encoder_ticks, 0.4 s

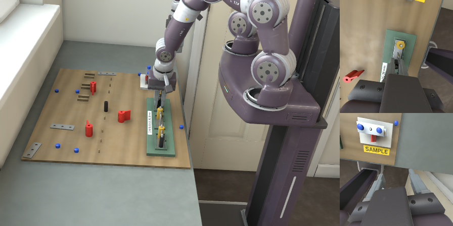R joints 38 16 13 128 1 23 -59, 288 -368 145, 0 1 -100, 34 -94 -1, 68. L joints -33 19 48 90 33 19 -87, 354 -49 56, 0 -21 -98, -100 -1 0, 12. Torso joints 707. Base. Camera 448 1184 759, -9 -85 -52, -99 5 11
2485,2230,2199,3501,2062,2312,1375,68,1673,2267,2589,3078,2420,2262,1058,12,707,0,0,2048

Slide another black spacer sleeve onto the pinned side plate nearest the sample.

2484,2230,2199,3501,2061,2313,1376,68,1673,2269,2597,3072,2430,2256,1048,0,707,0,0,2048
